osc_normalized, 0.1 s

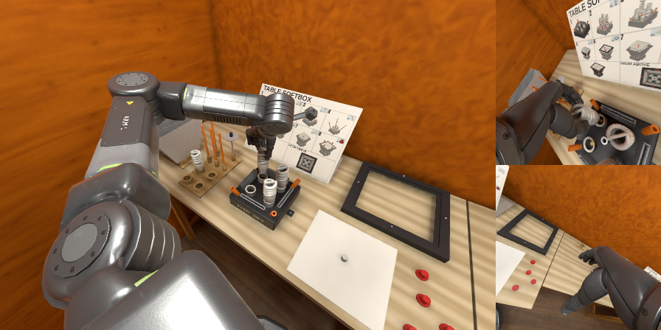R 392 -257 1212, 0 0 -100, 100 0 0, 96, tips 15 -12 123, 21 106 124, 4 106 125, -13 107 122, -28 104 102. L 436 386 985, -1 0 -100, -43 -90 0, 34, tips 16 -21 124, 24 -70 125, 6 -71 125, -10 -42 56, -22 -42 51. Base. Head 46 42. Camera 66 61 1397, 49 53 -69, 72 -69 -2

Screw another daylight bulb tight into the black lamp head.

[0.000, 0.000, 0.000, 0.000, 0.000, 0.000, -1.00, 0.000, 0.000, 0.000, 0.000, 0.000, 0.000, 0.000, 0.000, 0.000, 0.000, 0.000, 0.000, 0.000, 0.000, 0.000, 0.000, 0.000, 0.000, 0.000, 0.000, 0.000, 0.60, 0.000, 0.000, 0.000, 0.000, 0.000, 0.000, 0.000, 0.000, 0.000, 0.000, 0.000, 0.000, 0.000, 0.000, 0.000, 0.000, 0.000, 0.000, 0.000, 0.000]
